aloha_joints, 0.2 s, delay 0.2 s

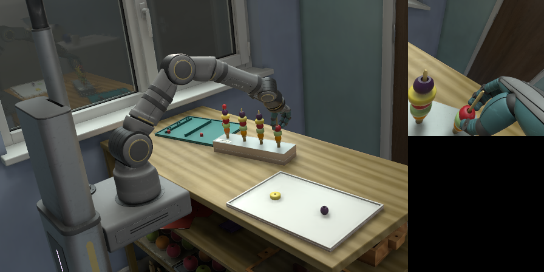R joints 2 39 -14 82 54 35 -40, 632 -24 132, 0 32 -95, 100 -4 -1, 24, tips 13 20 105, 20 56 105, 6 56 105. Torso joints 528. Base. Camera -477 -1148 746, 53 76 -37, 79 -61 -12
[0.029, 0.679, -0.238, 1.431, 0.951, 0.612, -0.700, 0.29, 0.013, 0.020, 0.105, 0.020, 0.056, 0.105, 0.006, 0.056, 0.105, 0.528, 0.000, 0.000, 0.000]

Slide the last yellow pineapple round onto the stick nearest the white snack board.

[0.138, 0.582, -0.247, 1.556, 1.019, 0.713, -0.954, 0.64, 0.013, 0.007, 0.105, 0.020, 0.071, 0.106, 0.006, 0.070, 0.105, 0.528, 0.000, 0.000, 0.000]
